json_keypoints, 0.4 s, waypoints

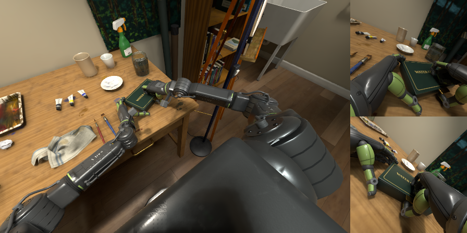R 554 -241 23, 37 15 -92, 84 37 40, 30, tips 16 16 107, 16 79 107, 6 43 74, -10 40 66, -21 39 60. L 553 -153 22, 43 -77 -47, -90 -41 -16, 96, tips 14 31 112, 21 -122 114, 4 -122 116, -13 -122 112, -29 -118 91. Camera 80 -46 541, 47 -35 -81, -60 -80 0
{"right": {"points": [510.1, -259.4, 133.6, 532.8, -250.3, 13.5, 575.1, -231.9, 33.4], "thumb": [15.7, 15.8, 107.1], "index": [16.1, 78.8, 107.1], "middle": [5.9, 43.2, 74.3], "ring": [-9.6, 40.1, 66.2], "little": [-21.4, 39.3, 59.9]}, "left": {"points": [501.2, -60.8, 79.2, 501.0, -176.5, 12.9, 605.2, -129.3, 31.7], "thumb": [14.3, 30.7, 112.1], "index": [21.2, -122.3, 114.0], "middle": [3.9, -121.7, 115.8], "ring": [-12.7, -122.4, 111.9], "little": [-28.8, -117.7, 91.3]}}

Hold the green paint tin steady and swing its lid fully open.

{"right": {"points": [511.2, -259.0, 129.8, 532.1, -250.1, 9.3, 574.8, -231.6, 28.6], "thumb": [15.6, 15.6, 107.0], "index": [16.1, 78.6, 107.9], "middle": [6.0, 43.2, 74.4], "ring": [-9.7, 40.3, 66.7], "little": [-21.0, 38.8, 60.1]}, "left": {"points": [503.0, -60.1, 78.2, 502.9, -175.7, 11.8, 607.1, -128.3, 30.6], "thumb": [15.3, 25.7, 114.5], "index": [20.7, -112.7, 119.1], "middle": [3.9, -115.9, 118.9], "ring": [-12.7, -113.7, 118.1], "little": [-28.4, -110.6, 97.9]}}
